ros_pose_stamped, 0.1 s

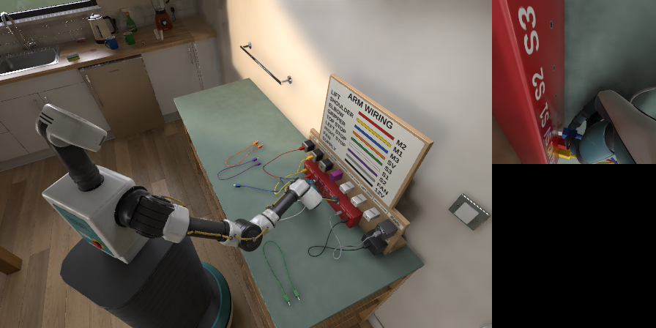R 632 -500 41, 96 28 -10, -10 -2 -100, 0, tips 14 37 123, 16 58 126, 7 45 63, -10 43 55, -22 42 51. Base. Camera -208 -638 1039, 60 35 -72, 45 -89 -6
pose: {position: {x: 0.6317, y: -0.5001, z: 0.0406}, orientation: {x: -0.591, y: 0.447, z: -0.401, w: 0.539}}
gripper: {position: 0.0000}
thumb: {thumb_x: 0.0137, thumb_y: 0.0369, thumb_z: 0.1227}
index: {index_x: 0.0157, index_y: 0.0581, index_z: 0.1259}
middle: {middle_x: 0.0068, middle_y: 0.0447, middle_z: 0.0629}
ring: {ring_x: -0.0098, ring_y: 0.0429, ring_z: 0.0555}
little: {little_x: -0.0219, little_y: 0.0417, little_z: 0.0508}
base: {forward: 0.0000, left: 0.0000, turn_left: 0.000}

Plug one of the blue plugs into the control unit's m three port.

pose: {position: {x: 0.6260, y: -0.4967, z: 0.0415}, orientation: {x: -0.591, y: 0.445, z: -0.402, w: 0.539}}
thumb: {thumb_x: 0.0167, thumb_y: 0.0559, thumb_z: 0.1157}
index: {index_x: 0.0207, index_y: 0.0321, index_z: 0.1139}
middle: {middle_x: 0.0066, middle_y: 0.0452, middle_z: 0.0621}
ring: {ring_x: -0.0102, ring_y: 0.0432, ring_z: 0.0554}
little: {little_x: -0.0213, little_y: 0.0410, little_z: 0.0517}
base: {forward: -0.0001, left: 0.0000, turn_left: 0.000}
